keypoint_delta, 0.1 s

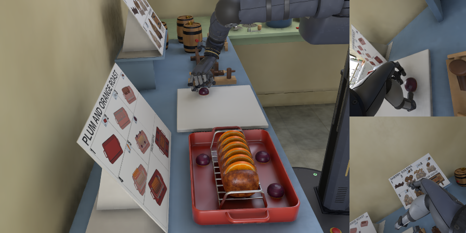R 134 161 1424, -53 35 -77, -83 -5 55, 96, tips 15 -12 123, 21 106 124, 4 106 125, -13 107 122, -28 104 102. L 82 564 1189, 15 97 -21, 82 0 57, 31, tips 16 -15 108, 16 -79 108, 6 -44 74, -9 -40 65, -22 -39 59. Base. Camera 591, -3 50 87, 100 6 0

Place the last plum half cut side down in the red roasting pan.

R500500500 L501508500502499503495499498t499500500i500500500m500500500r500500500l500500500 B500500500
